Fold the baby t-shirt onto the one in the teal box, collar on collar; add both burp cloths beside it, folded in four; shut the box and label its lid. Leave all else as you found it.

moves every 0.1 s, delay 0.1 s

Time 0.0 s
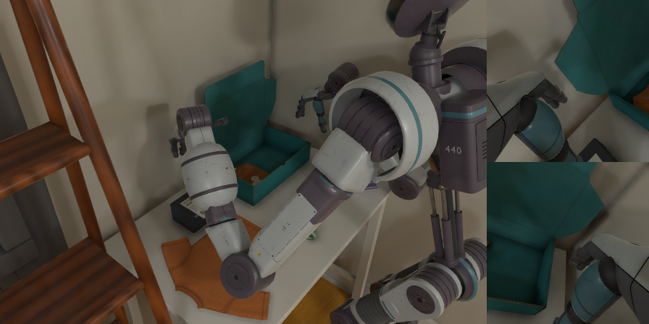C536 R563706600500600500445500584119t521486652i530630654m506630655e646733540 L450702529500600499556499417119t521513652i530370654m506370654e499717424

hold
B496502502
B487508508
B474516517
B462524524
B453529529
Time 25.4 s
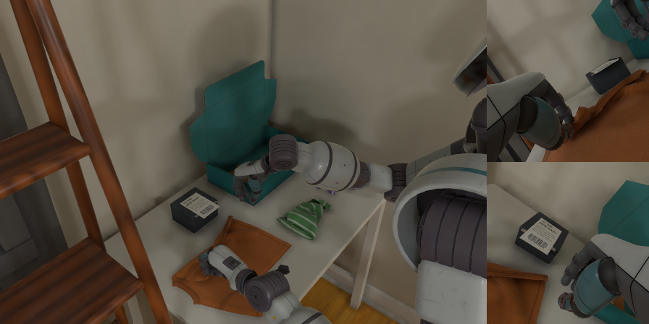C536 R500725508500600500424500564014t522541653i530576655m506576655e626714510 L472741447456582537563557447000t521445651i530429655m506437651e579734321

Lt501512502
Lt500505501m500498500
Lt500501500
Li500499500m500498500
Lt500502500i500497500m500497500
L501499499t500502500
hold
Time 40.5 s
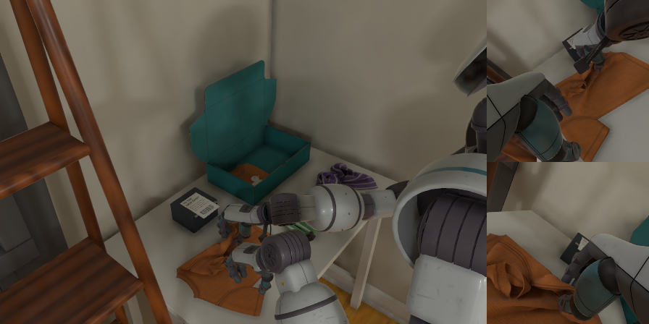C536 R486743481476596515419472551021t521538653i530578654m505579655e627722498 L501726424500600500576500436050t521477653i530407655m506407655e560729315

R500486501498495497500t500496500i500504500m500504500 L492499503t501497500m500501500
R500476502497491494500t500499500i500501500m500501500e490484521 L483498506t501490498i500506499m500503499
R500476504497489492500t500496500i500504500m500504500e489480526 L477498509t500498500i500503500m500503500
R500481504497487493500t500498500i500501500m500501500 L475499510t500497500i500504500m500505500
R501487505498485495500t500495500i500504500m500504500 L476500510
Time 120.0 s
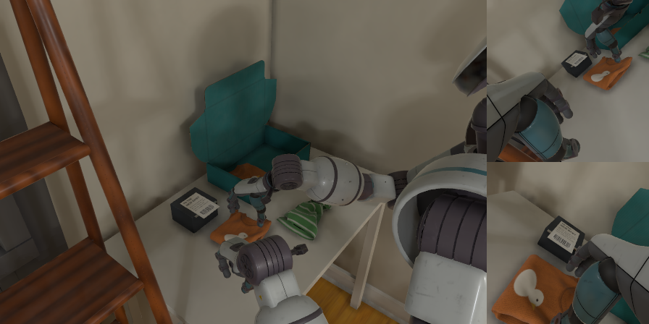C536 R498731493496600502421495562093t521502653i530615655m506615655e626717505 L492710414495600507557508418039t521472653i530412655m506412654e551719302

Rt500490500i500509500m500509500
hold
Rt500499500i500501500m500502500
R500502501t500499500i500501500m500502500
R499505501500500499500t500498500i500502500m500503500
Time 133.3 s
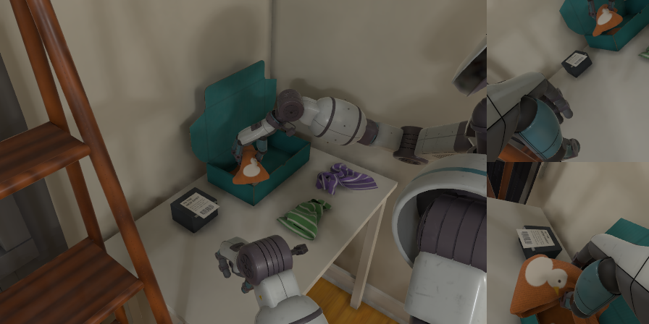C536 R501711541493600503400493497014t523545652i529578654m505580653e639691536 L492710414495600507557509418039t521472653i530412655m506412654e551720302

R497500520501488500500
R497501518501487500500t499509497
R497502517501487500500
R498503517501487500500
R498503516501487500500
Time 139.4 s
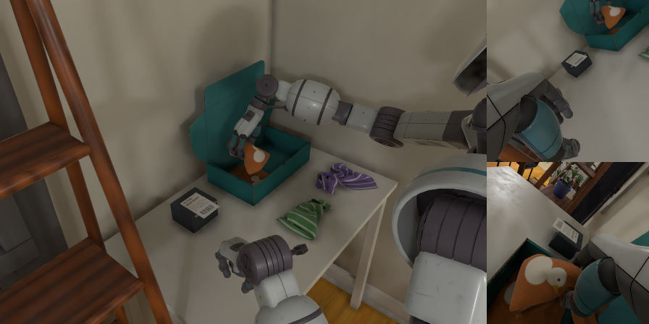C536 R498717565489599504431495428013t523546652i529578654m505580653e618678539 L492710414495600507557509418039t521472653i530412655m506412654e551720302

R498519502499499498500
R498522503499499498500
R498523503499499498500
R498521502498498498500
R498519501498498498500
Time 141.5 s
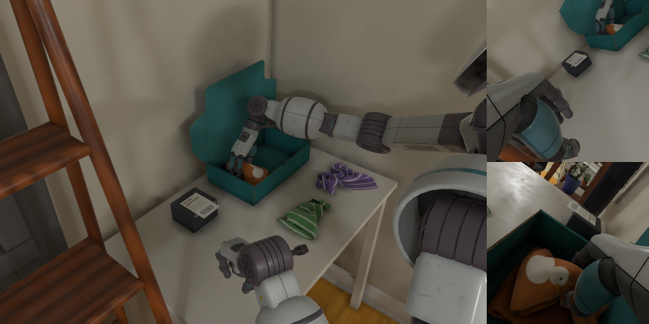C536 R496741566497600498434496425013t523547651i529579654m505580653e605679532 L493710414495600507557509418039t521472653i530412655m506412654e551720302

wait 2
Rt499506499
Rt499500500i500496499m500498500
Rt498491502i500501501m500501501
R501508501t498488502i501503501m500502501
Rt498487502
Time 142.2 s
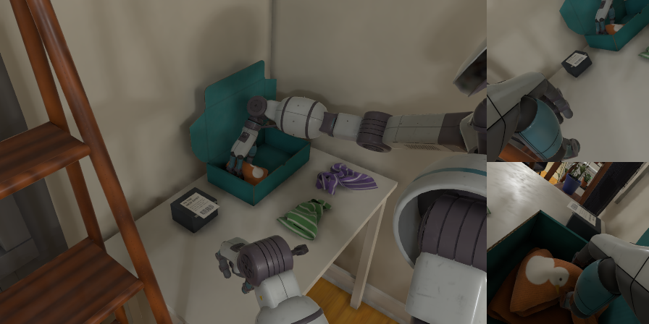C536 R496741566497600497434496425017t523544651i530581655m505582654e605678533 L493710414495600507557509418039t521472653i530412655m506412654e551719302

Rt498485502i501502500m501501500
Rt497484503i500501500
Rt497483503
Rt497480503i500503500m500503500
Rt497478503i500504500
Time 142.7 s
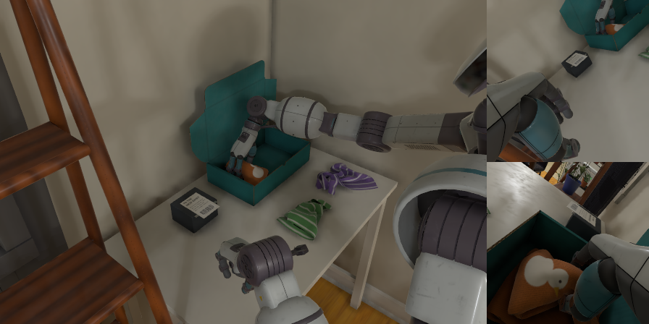C536 R496741566497600497434496425023t522540652i530583655m506583655e605678533 L492710414495600507557509418039t521472653i530412655m506412654e551719302

Rt497478502i500502500
Rt498479502
Rt498479501i500501500m500502500
Rt499479501i500503500m500503500
Rt499480501
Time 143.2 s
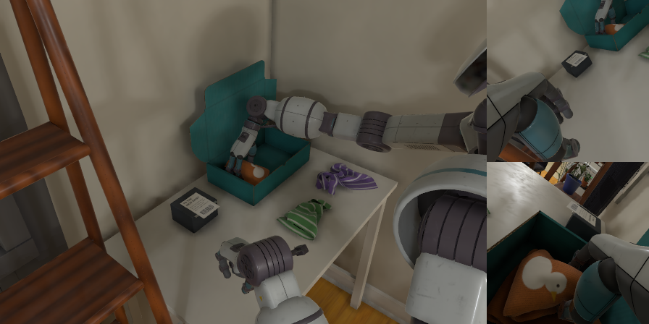C536 R496741566497600498434497425038t520528653i530587655m506587655e605678533 L492710414495600507557509418039t521472653i530412655m506412654e551719302

hold
Rt500482501i500503500m500504500
Rt501483500
R504509504t501483500i500504500m500504500
Rt502483500i500504500m500504500
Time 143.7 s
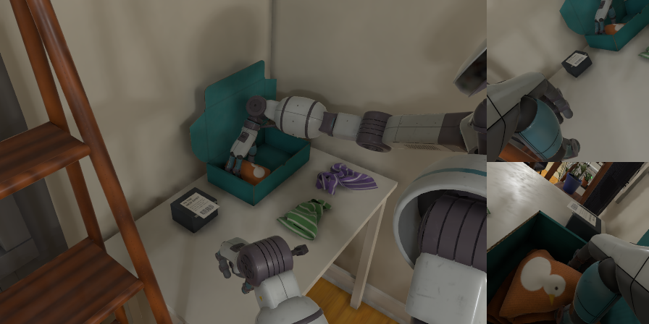C536 R496741566498600498434497425052t520519653i530591655m506592655e605678533 L492710414495600507557509418039t521472653i530412655m506412654e551719302

Rt502486500
Rt502488500
Rt502487500i500504500m500504500
Rt502488500
Ri500505500m500504500
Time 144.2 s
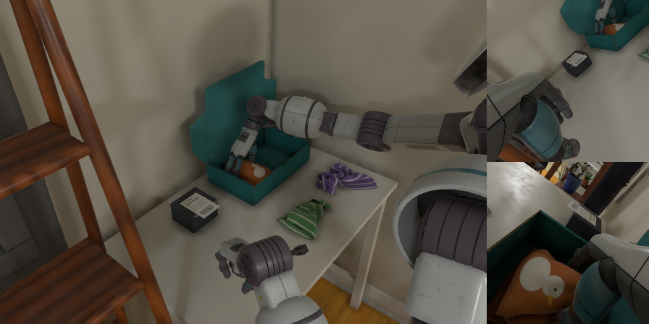C536 R496741566498600499434498425064t520513653i530597655m506597655e605678533 L492710414495600507557509418039t521472653i530412655m506412654e551719302

Rt502488499i500504500m500504500
Rt503487499i500505500m500505500
R504509503t503486499i499505500m500505500
hold
hold
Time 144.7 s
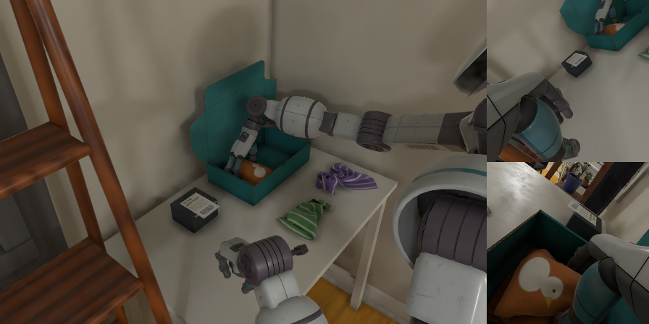C536 R496741566498600499434498425077t521507653i530604655m506604655e605678533 L492710414495600507557509418039t521472653i530412655m506412654e551719302

R503509503t502489499i500504500m500504500
hold
Rt502488499i500505500m500505500
Rt502489499i500504500m500504500
Rt502488499i500505500m500505500
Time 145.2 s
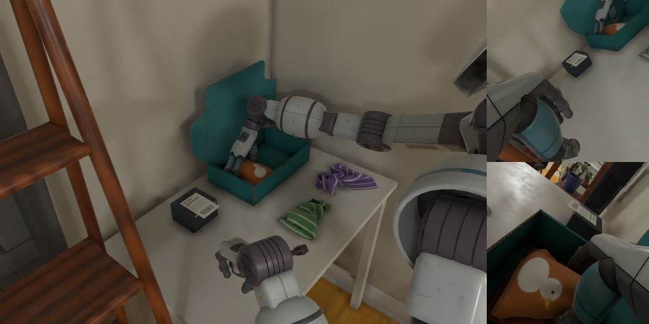C536 R496741566498600499434498425088t522502653i530610655m506610655e605678533 L492710414495600507557509418039t521472653i530412655m506412654e551719302

R504508503t501488499i500504500m500504500
Ri500504500m500505500
Rt501490499i500504500m500506500
Rm500506500
Rt500494499m500503500
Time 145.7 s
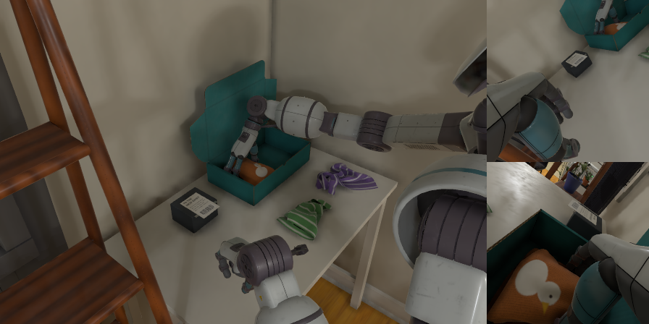C536 R497741566498600499434498425105t522492653i530617655m506618655e606678533 L492710414495600507557509418039t521472653i530412655m506412654e551719302

Rt500493499i500504500m500504500
Rt500494499m500502500
Rt500495499
Rt500497499
Rt500498499
Rt500499500
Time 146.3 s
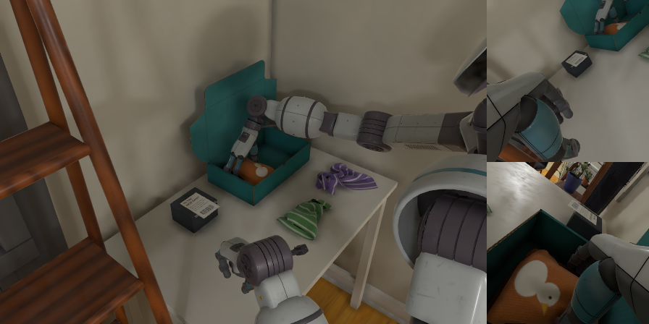C536 R497741566498600499434498425111t522490653i530621655m506621655e606678533 L492710414495600507557509418039t521472653i530412655m506412654e551719302

Rt500500499
R502507502t500501500
Rt500501500
Rt500506502i500499500m500498500
Rt500510502i500496500m500497500
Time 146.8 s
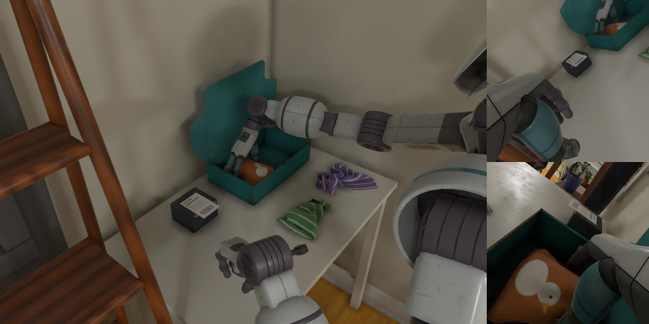C536 R497742567498600499434498425110t522491652i530621655m506622655e606678533 L492710414495600507557509418039t521472653i530412655m506412654e551719302

hold
Rt500510502
Rm500498500
Rt500507501i500501500m500499500
Rt500505501
Ri500502500
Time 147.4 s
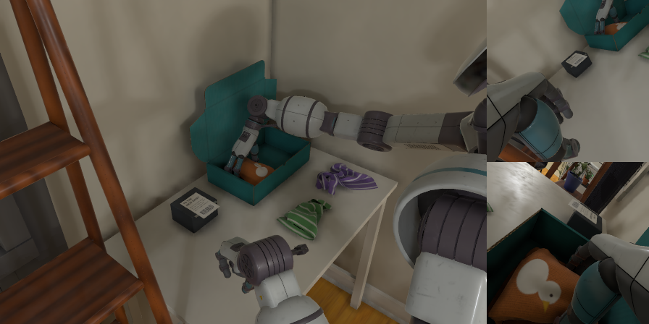C536 R497742567499600499434498425105t521493653i530618655m506619655e606678533 L493710414495600507557509418039t521472653i530412655m506412654e551719302

Rt500505501
Rt500504501m500501500
Rt500502500i500502500m500503500
hold
Rm500503500
Rt500504501
Rt500505501
hold
Rt500506502
hold
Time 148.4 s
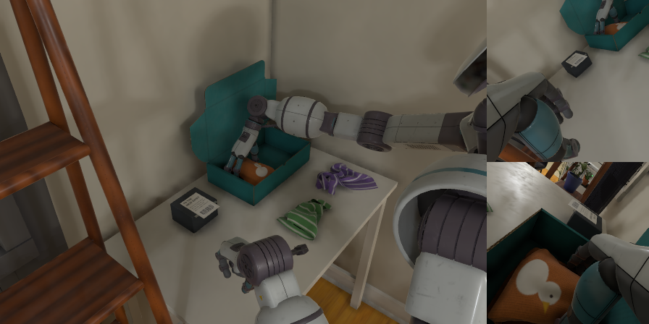C536 R497742567498600499434498425109t521492652i530621655m506622655e606678533 L493710414495600507557509418039t521472653i530412655m506412654e551719302

Rt500506502m500499500
Rt500507501
Rt501507501
Rt500504500
R501504500t500506501i500498500m500498500
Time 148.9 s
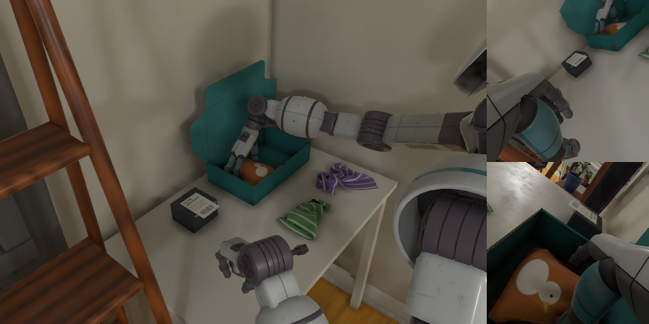C536 R497741567499600499434498425108t521493653i530621655m506622655e606678533 L493710414495600507557509418039t521472653i530412655m506412654e551719302

R501499500t501511502i500494501m500496500
R500493500t501516502i500491501m500494500
R500487500t501511502i500494501m500496500
R501482500t500494499i500505499m500499500
R502480500500501501500t500496499i500504499m500499500
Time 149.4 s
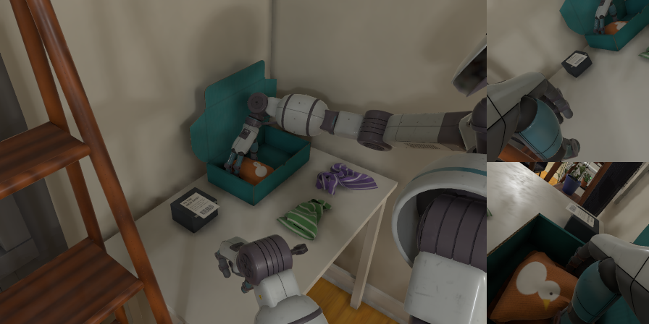C536 R497737567498600498434497425088t522506655i530613656m506616655e607678534 L492710414495600507557509418039t521472653i530412655m506412654e551719302

R503478500501504502500t500493499i500505499m500501500
R504475499501507503500t500500499i500499499m500498500
R507472499501509503500t500501499i500497499
R509472498501510503500i500496500m500496500
R511475498501511503500i500499500m500499500e532504510
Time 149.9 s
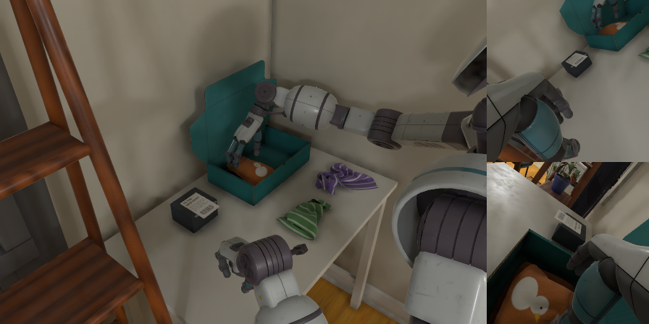C536 R499724567494600501426496433093t522501653i530615654m506614655e616679538 L492710414495600507557509418039t521472653i530412655m506412654e551719302

R512479498500513503500t500505501i500496501m500498500e532504509
R513480499498513503500t500501500i500499500m500499500
R515482499497513502500t500504500i500496500m500496500
R516483499498514502500t500503500i500497500m500495500
R518485499498514502500t500504500i500496500m500495500
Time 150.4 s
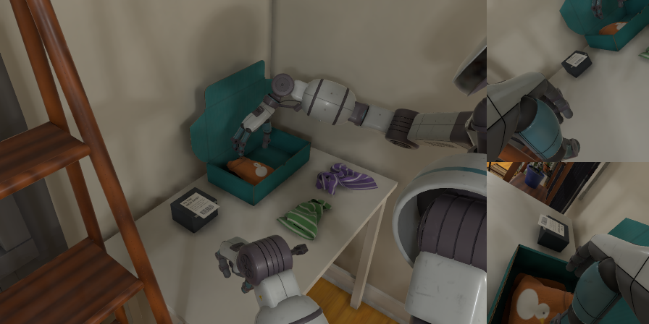C536 R506712566490599502413492452085t522505653i530611655m506610655e633681541 L492710414495600507557509418039t521472653i530412655m506412654e551719302

R520486499498513503500t500504500i500496500m500495500
R520488500498512502500t500504500i500496500m500495500
R516492499499510502500t500504500i500496500m500497500
R511496499499507501500t499500500i500499500m500499500
R500500501500500500500t500505500i500497500m500498500 L500500501
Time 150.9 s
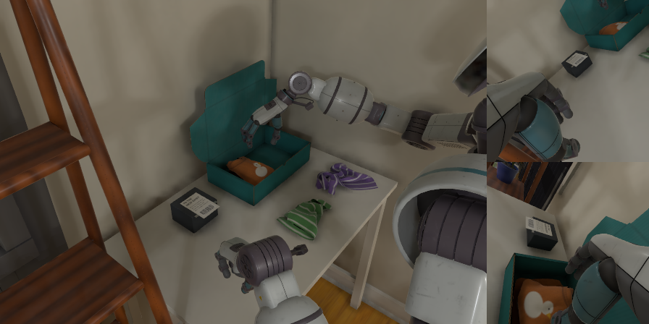C536 R513706565487599502406488469073t522511653i530605655m506604655e647683542 L492710414495600507557509418039t521472653i530412655m506412654e551719302

Rt500509500i500494500m500496500
Rt501512499i500493499m500496499
Rt500511499i500493499
Ri500496500
Rt499493501i500503501m500502501
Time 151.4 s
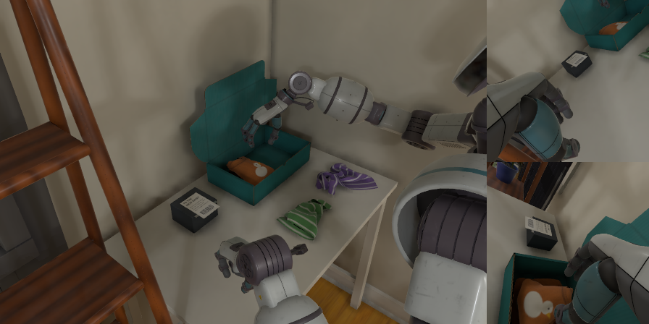C536 R513706565487599502406488469054t522524653i529597654m506599654e647683542 L492710414495600507557509418039t521472653i530412655m506412654e551719302

Rt500488501i500507501m500504501
Rt500490500
hold
R500501501500501500500t500499500
R498501500499503500500
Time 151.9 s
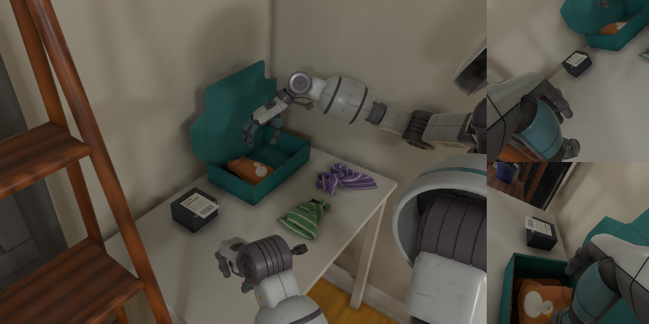C536 R513706565487599502405488470070t521513653i530603655m506603655e647683542 L492710414495600507557509418039t521472653i530412655m506412654e551719302

R495502498499506499500t500501500i500499500m500499500
R492503497499510499500
R490503496499512498500t500502500m500498500
R489504495499513498500t500502500m500499500
R489504495499514498500t500506500i500497500m500498500
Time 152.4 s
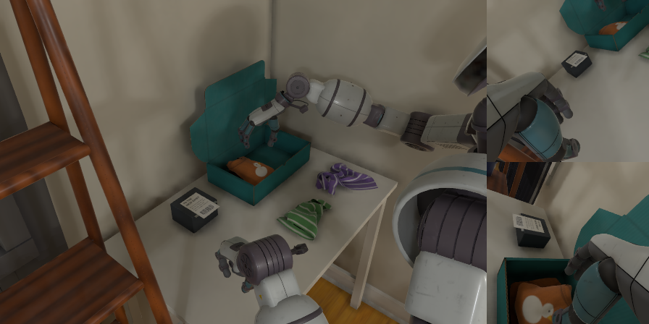C536 R510707564489599502402490485067t521514653i530602655m506602655e646684542 L492710414495600507557508418039t521472653i530412655m506412654e551719302

R490506496498514499500t500502500m500498500
R490506498498513499500t500503500
R490506498499513499500t500507499i500495499m500496499
R489506498499514498500t500501500i500499500m500499500
R489507498499514498500t500498500m500499500
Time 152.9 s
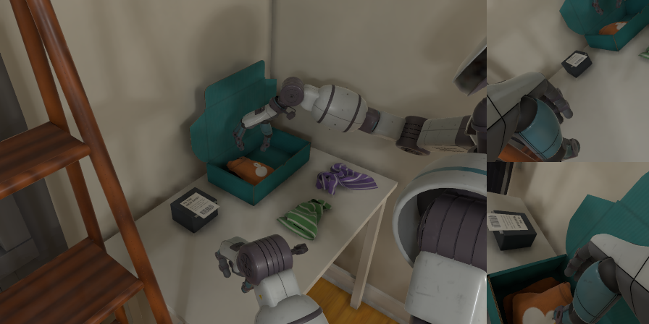C536 R504710563492600501401492510056t522521653i529597654m506598654e642686540 L492710414495600507557508418039t521472653i530412655m506412654e551719302

R489508499500513499500t500497500i500501500
R489509499500513499500t500499500
R488510500500514499500i500499500
R488510500500514499500m500499500
R488512499501513499500m499500500
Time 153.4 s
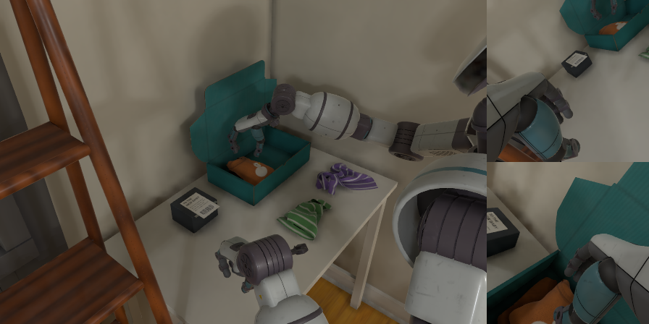C536 R498715563495600500407495535059t521519653i529598655m506598654e635690536 L492710414495600507557508418039t521472653i530412655m506412654e551719302

R489512500501513499500m500499500
R490513501500514499500
R493513501500514498500t500504500i500497500m500499500
R495514501500513498500t500500501i500499500
R497516501500509499500t499500500
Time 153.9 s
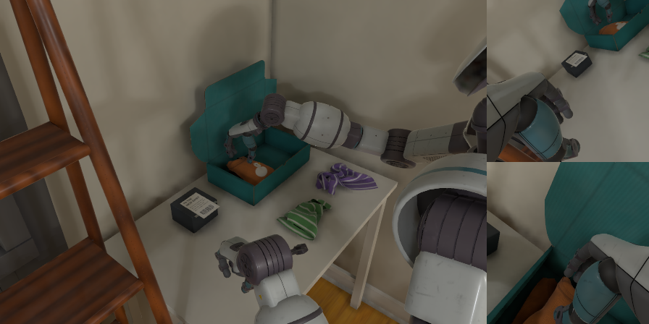C536 R493721563498600501418498557056t522520653i529596655m506597654e628694531 L492710414495600507557508418039t521472653i530412655m506412654e551719302

R498518501500505500500t500499500e498504496
R499518501501503500500
R500516502501503500500
R502513502
R503508504
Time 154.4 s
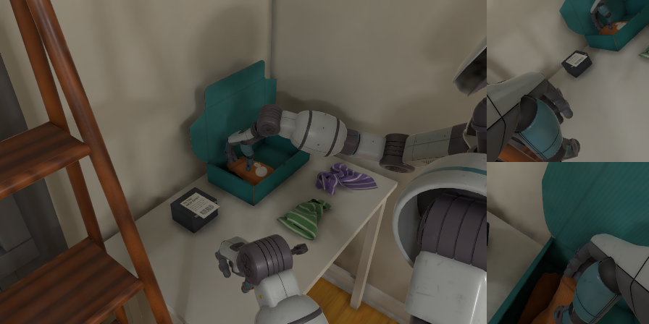C536 R493731564499600501424499565056t521520653i529596655m506597654e626696528 L492710414495600507557508418039t521472653i530412655m506412654e551719302

R505505506
R506505508
R507505508
R507505508
R506506507
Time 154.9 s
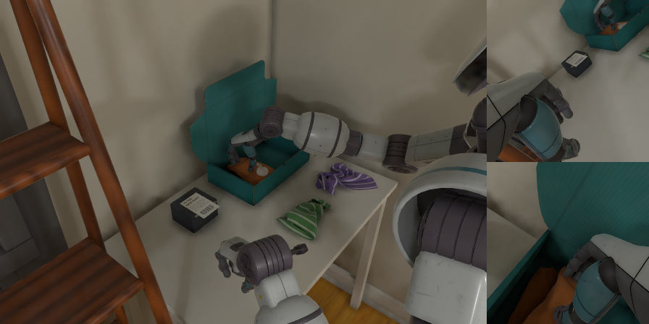C536 R496734568499600501424498564056t522520653i529596655m506597654e629697529 L492710414495600507557509418039t521472653i530412655m506412654e551719302

R505506507
R504507506
R504507505
R503508504
R503507503
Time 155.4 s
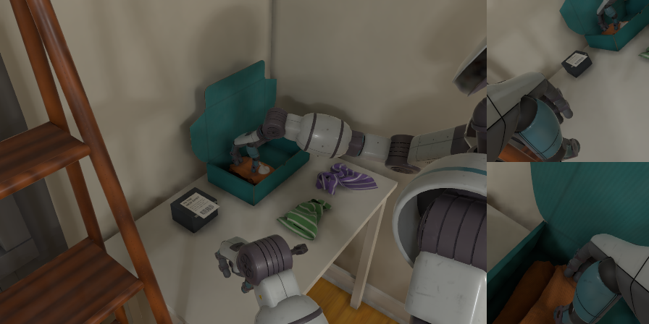C536 R498737570499600501424498565056t522520653i529596655m506597654e631698529 L492710414495600507557509418039t521472653i530412655m506412654e551719302

R502506502t499500500
R501504502i501500500
R501503501
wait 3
Ri500501499
Rm501500500
R500502500t498499500i499501500
R499502498
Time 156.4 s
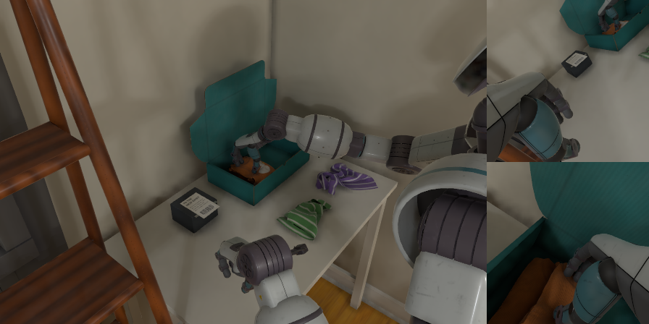C536 R499738571499600501424498565056t522520653i530596654m506597654e632698529 L492710414495600507557509418039t521472653i530412655m506412654e551719302

R498502496
R496502494
R495502493m499499500
R494502492
R494501492t501499500
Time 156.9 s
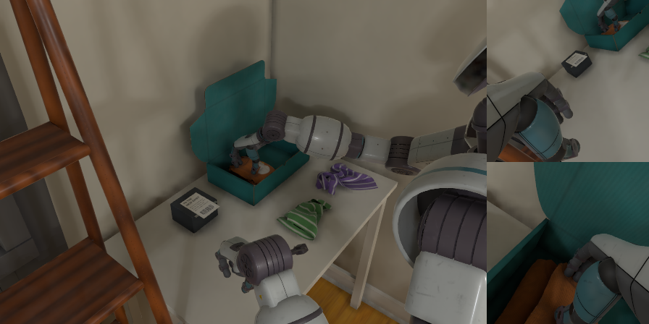C536 R498739569499600501424498565056t520520653i529597654m506596654e631699528 L492710414495600507557509418039t521472653i530412655m506412654e551719302

R495501492
R495501493t502499500i501500500
R495501493
R494500493m500501500
R494500493
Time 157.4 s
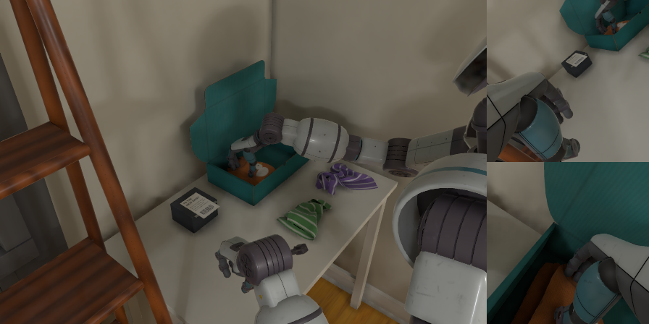C536 R495739565499600501424498564057t520519653i530597654m505596654e628699526 L492710414495600507557509418039t521472653i530412655m506412654e551719302

R495500493t502500500
R496501495
hold
R499500499
R500500500
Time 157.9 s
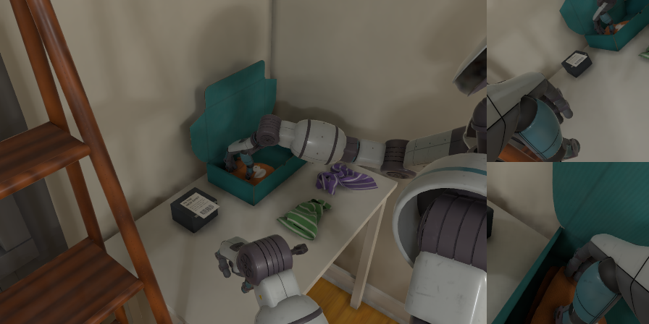C536 R493739563499600501424498564057t521519653i530597654m505597654e626700525 L492710414495600507557509418039t521472653i530412655m506412654e551719302

hold
hold
hold
hold
R499501500
hold
hold
Rt501501501
hold
hold
hold
Rt501501500
R500501500
Rt501501499
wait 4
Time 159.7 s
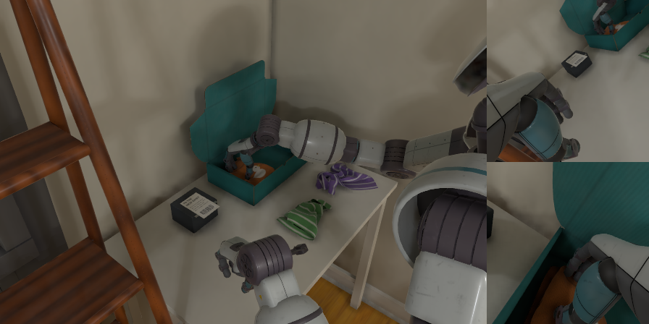C536 R492739563499600501424498564057t522520653i530597654m505597654e626700525 L492710414495600507557509418039t521472653i530412655m506412654e551719302

hold
hold
Rt501500500
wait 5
R500497500
R500493500t501500501e501496504
R500488500
R500484500
R501481498t499500500
R502478497
